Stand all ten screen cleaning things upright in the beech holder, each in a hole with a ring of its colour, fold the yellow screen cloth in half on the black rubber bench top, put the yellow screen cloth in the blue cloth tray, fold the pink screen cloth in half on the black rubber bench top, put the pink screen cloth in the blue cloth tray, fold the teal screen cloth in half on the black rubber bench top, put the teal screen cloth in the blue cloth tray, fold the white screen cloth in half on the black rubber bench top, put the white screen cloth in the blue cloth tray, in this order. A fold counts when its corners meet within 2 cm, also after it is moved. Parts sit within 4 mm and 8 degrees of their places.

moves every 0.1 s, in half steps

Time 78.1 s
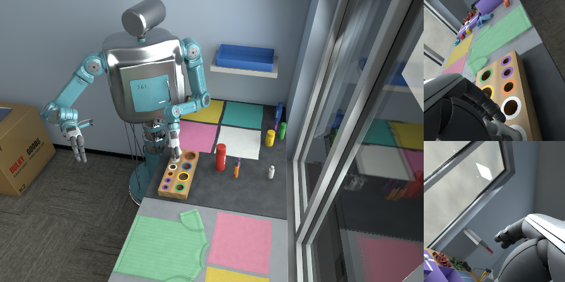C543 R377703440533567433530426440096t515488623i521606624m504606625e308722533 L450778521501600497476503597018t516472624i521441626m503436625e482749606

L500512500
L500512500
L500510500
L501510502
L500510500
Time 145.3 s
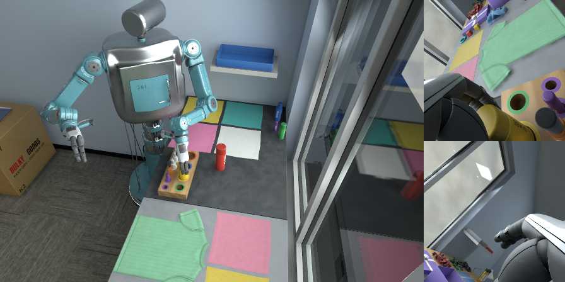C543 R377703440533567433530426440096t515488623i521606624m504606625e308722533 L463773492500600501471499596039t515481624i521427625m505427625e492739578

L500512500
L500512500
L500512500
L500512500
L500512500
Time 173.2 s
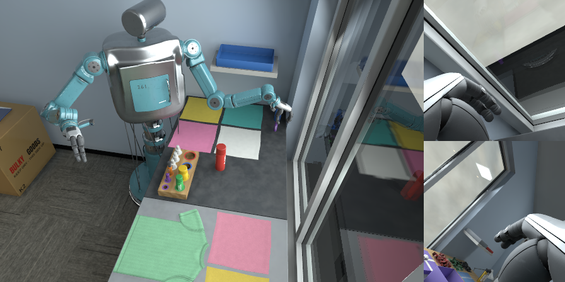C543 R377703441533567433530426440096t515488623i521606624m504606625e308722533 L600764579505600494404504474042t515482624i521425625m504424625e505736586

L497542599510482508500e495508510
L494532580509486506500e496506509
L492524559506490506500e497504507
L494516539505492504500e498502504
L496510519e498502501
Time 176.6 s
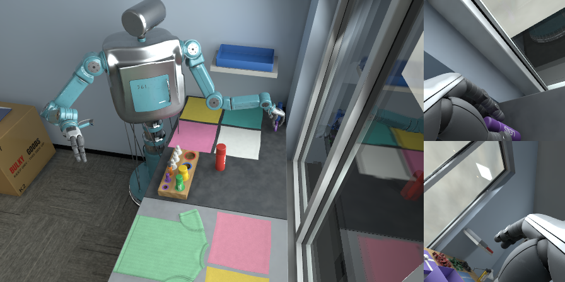C543 R377703440533567433530426440096t515488623i521606624m504606625e308722533 L597786596500600500407500464015t516468624i521437625m504439625e502740591

Lt500501500i500504500m500500499
Li500505500m500499499
Li500505500
Lt500496499i500501500m500501500
Lt500491498i500501499m500503500
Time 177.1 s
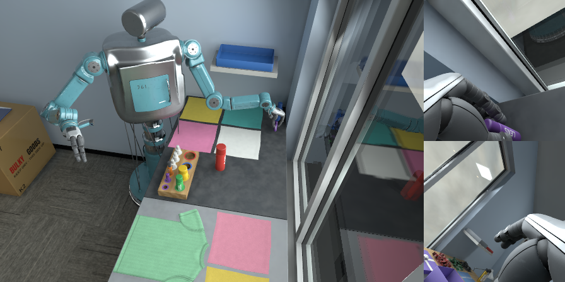C543 R377703440533567433530426440096t515488623i521606624m504606625e308722533 L597786596500600500407500464013t515469625i521443626m504440625e502740591

Lm500502500
Li500503498m500502499
Li499504498m500503498
Lt501492498i499505498
hold
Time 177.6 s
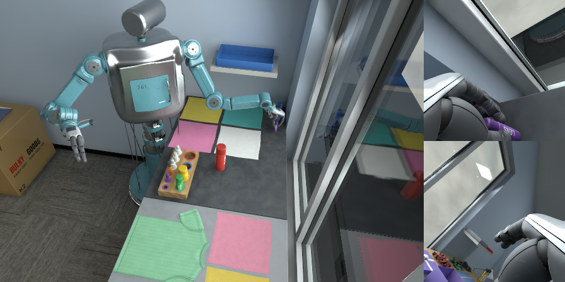C543 R377703440533567433530426440096t515488623i521606624m504606625e308722533 L597786596500600500407500464010t515466624i521442625m504440625e502740591

hold
L500496500
L499494498
L497488495
L496486490500502500500
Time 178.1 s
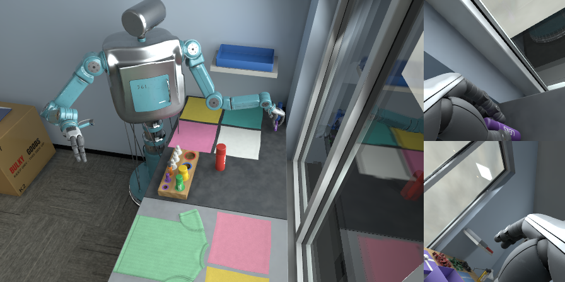C543 R377703441533567433530426440096t515488623i521606624m504606625e308722533 L597785595500600500407500464010t515466624i521442625m504440625e501740590

L491486482500506500500
L486488474500508500500
L480486465500508500500
L477484460498510501500
L475484457498512501500
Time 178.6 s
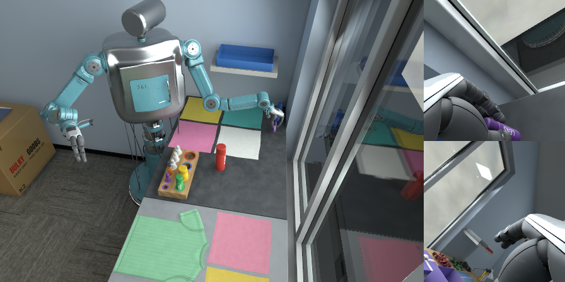C543 R377703440533567433530426440096t515488623i521606624m504606625e308722533 L593781588500600500405500470010t516466624i521442625m504440625e498740587

L473486453500514500500
L472488452501514502500
L473488451500514500500
L475486452500512500500
L475486457500512500500
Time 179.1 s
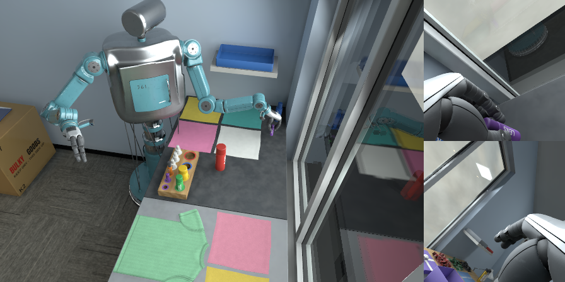C543 R377703440533567433530426440096t515488623i521606624m504606625e308722533 L587777575500600500402500482010t516466624i521442625m504440625e492741583

L477490460498510501500
L481492467498510501500
L486494474500508500500
L487494480500506500500
L490496485
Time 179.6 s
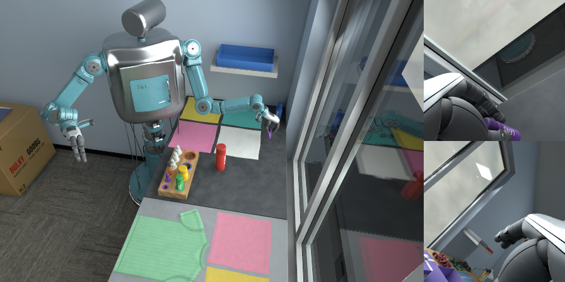C543 R377703440533567433530426440096t515488623i521606624m504606625e308722533 L582775567500600500401500490010t516466624i521442625m504440625e488741580

L495498492500502500500
hold
hold
L498500494500502500500
L495498489500504500500
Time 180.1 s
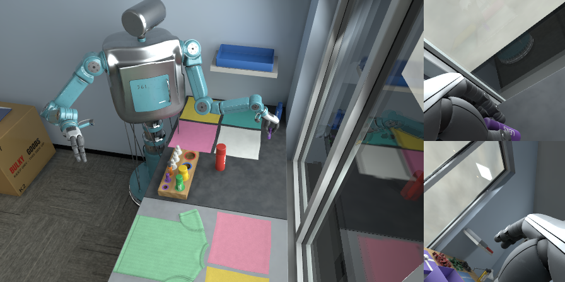C543 R377703441533567433530426440096t515488623i521606624m504606625e308722533 L581775565500600500400500491010t516466624i521442625m504440625e488741580

L492496479500506500500
L489496471500508500500
L484496460500512500500
L478494450500516500500e494502499
L472492437500520500500e500506512
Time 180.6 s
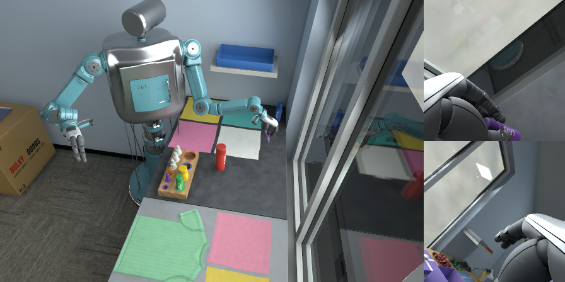C543 R377703440533567433530426440096t515488623i521606624m504606625e308722533 L578774556500600500400500501010t516466624i521442625m504440625e486741578

L469492429500522500500e508508521
L467492422500526500500e517508527
L465490415500528500500t500491498m501504499e527506528
L463490415498528501500t500490497i500505499m501505499e534500524
L463490415498526501500t500489496i500506498e540494518
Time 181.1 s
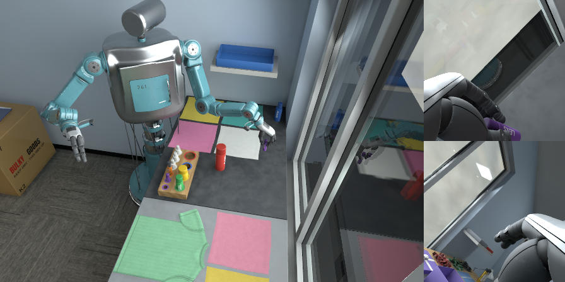C543 R377703440533567433530426440096t515488623i521606624m504606625e308722533 L570771535500600500403500523010t515466624i521441625m504440625e491742584

L461490416498526501500m500505498e544490513
L458492418500526500500e541486505
L451492422498524501500t500490497m500506497e525486491
L446492423498520501500e515486483
L443492425498520501500e506486475
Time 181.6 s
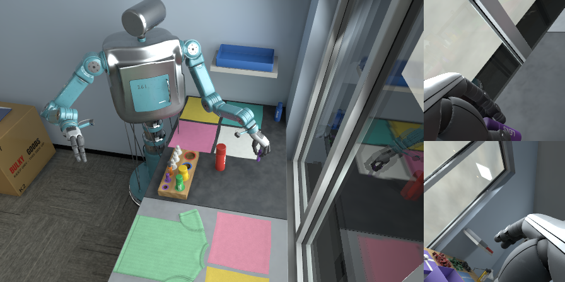C543 R377703441533567433530426440096t515488623i521606624m504606625e308722533 L558769514500600500410500544009t515466624i521442625m504440625e499739584

L440492427498520501500t500490497i499505499m500505498e505486473
L438492428498518501500t500492498i500504499m500504498e502484470
L441492429500518500500e499482465
L440492427500520500500t500493498i500503499e504478465
L438492428498520501500e509474466
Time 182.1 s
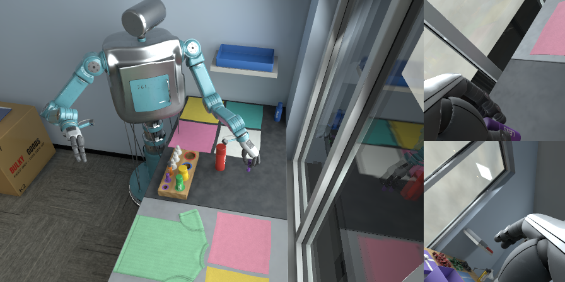C543 R377703440533567433530426440096t515488623i521606624m504606625e308722533 L543767494500600501419500559010t515466624i522442625m504440625e500734576

L438494433498518501500t501492498i499503499e505474466
L435494435498518501500t501491497i499504498e500474462
L429496441500516500500t501492498i500504499e503474467
L425498448500516500500i500503499e498476471
L420500456500516500500t500492498i500504499e482484471
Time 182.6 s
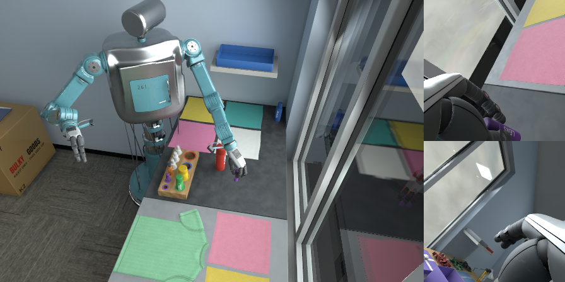C543 R377703440533567433530426440096t515488623i521606624m504606625e308722533 L526766477500600501429500570010t516466624i521442625m504440625e500727567

L417502458498516501500t500493498
L415502459498514501500
L415502459500514500500
L415500459500514500500
L415502459500514500500
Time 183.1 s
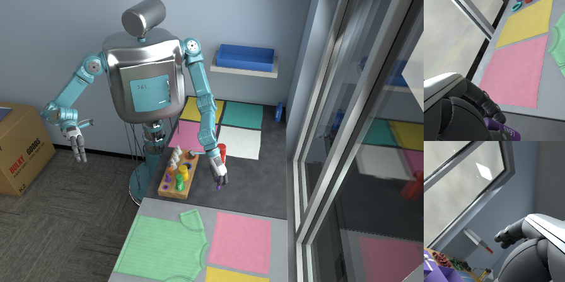C543 R377703440533567433530426440096t515488623i521606624m504606625e308722533 L504767466500600501439500579010t516466624i521442625m504441625e490724558

L413502460498514501500e463474467
L413502463498514501500e474466467
L414502472500510500500e480464468
L413502482t500491497i499505498e477468472
L409502491t500490497m501505498e473474477
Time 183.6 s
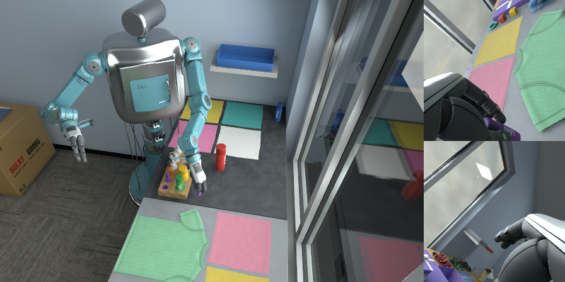C543 R377703440533567433530426440096t515488623i521606624m504606625e308722533 L481767457501600500447500585010t516466624i521442625m504441625e483716550

L407504499t500489497i499506498e469476482
L407504507499498503500e469478484
L409504513499496503500t500491497i500504498e467480485
L414506526500492500500t500492498i500503499m500504498e476488489
L422504538500490500500t500493498e487492494
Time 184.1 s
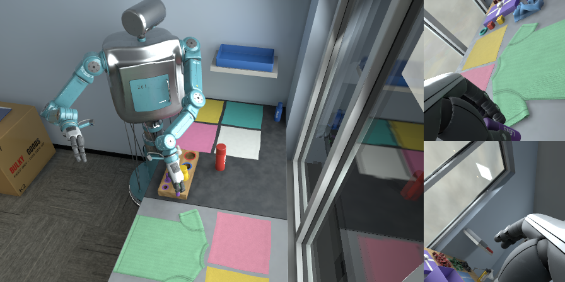C543 R377703440533567433530426440096t515488623i521606624m504606625e308722533 L457768459500600500444500583010t515466624i521442625m504440625e475711545

L434506549501492502500e501498497
L447506555504492502500t500492498i500504499e509498499
L463512554504492502500t500490497i500505498m500505498e513500501
L473512548504492502500t500489497i500506498e513500501
L483512537504494502500
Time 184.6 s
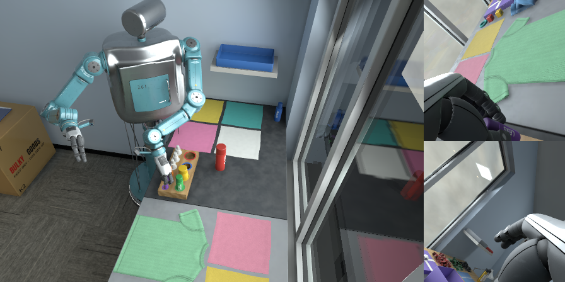C543 R377703440533567433530426440096t515488623i521606624m504606625e308722533 L444771471499600501438498578009t515466624i521442625m504440625e477710546

L490512525504498502500t500493498i499503499
L496512512
L500512504503500501500
Li500503499
L500502500
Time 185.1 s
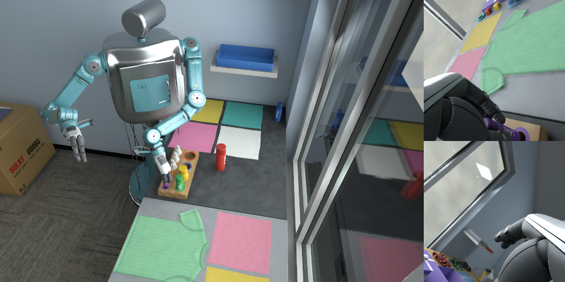C543 R377703440533567433530426440096t515488623i521606624m504606625e308722533 L443773475498600503437496578010t515466624i521442625m504441625e477712546

hold
hold
L499502498
L497504499
L497506499
L497508499
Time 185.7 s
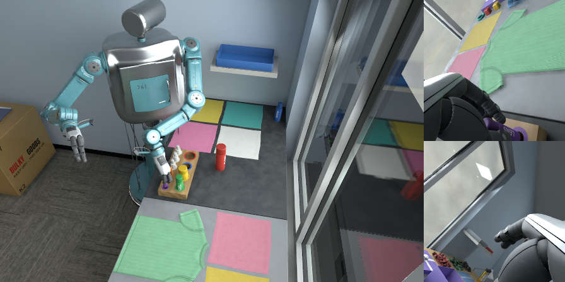C543 R377703440533567433530426440096t515488623i521606624m504606625e308722533 L442774475498600503437496578010t515466624i521442625m504441625e477712547

L500508500
L500510500
L502512499
L500512500
L500510500
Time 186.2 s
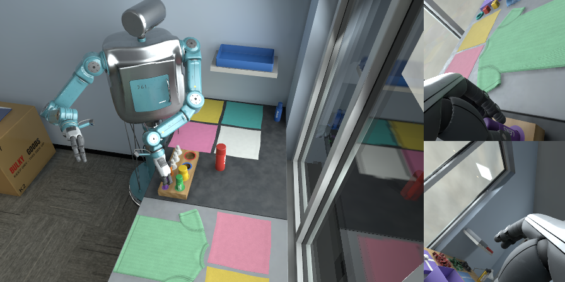C543 R377703440533567433530426440096t515488623i521606624m504606625e308722533 L442777475498600503437496578010t515466624i521442625m504441625e475713547

L500510500
L500512500
L500512500
L500510500
L500510500
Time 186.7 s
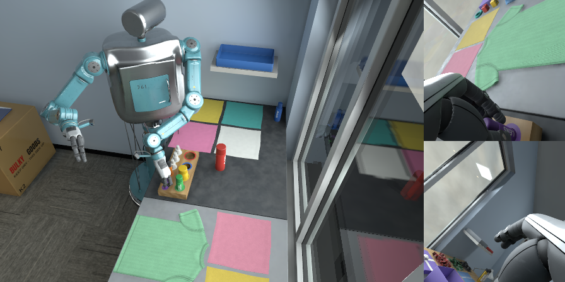C543 R377703440533567433530426440096t515488623i521606624m504606625e308722533 L442780475498600503437496578010t515466624i521442625m504441625e474714547

L500512500
L500512500
L500512500
L500510500
L498510501
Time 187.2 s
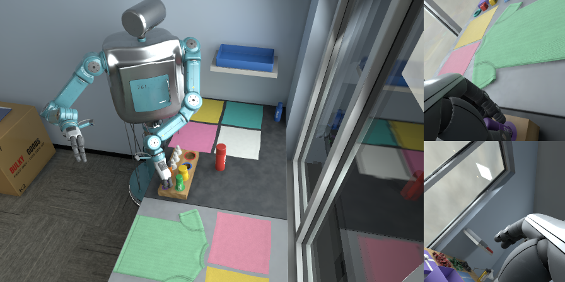C543 R377703440533567433530426440096t515488623i521606624m504606625e308722533 L442783475498600503437496578010t515466624i521442625m504441625e473715548

L500512500
L500500500
Lt501490497i500504499
hold
hold
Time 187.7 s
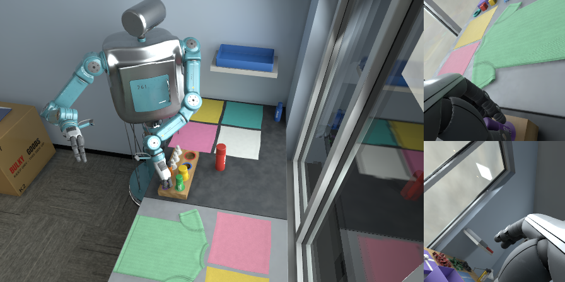C543 R377703440533567433530426440096t515488623i521606624m504606625e308722533 L442783475498600503437496578009t516466624i521443625m504441624e472715548

hold
hold
Lt500492498
Lt500496499i500502499m500502499
Lt500501500i500499500m500499500
hold
